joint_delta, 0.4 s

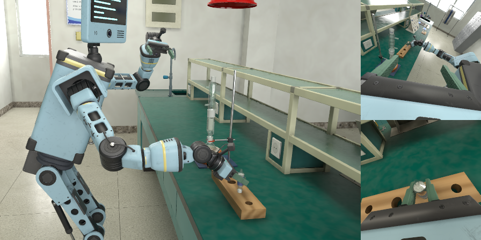R joints 48 53 -19 76 -127 38 5, 649 -546 83, 83 -4 -56, -5 -100 -2, 25. L joints 99 33 -26 111 107 -79 8, 416 75 515, 12 -92 -38, -97 -19 15, 110. Torso joints 455. Base. Camera 173 -1636 592, 20 95 -24, 98 -19 3

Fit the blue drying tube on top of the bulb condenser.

R529528511567488577549490 B500500500
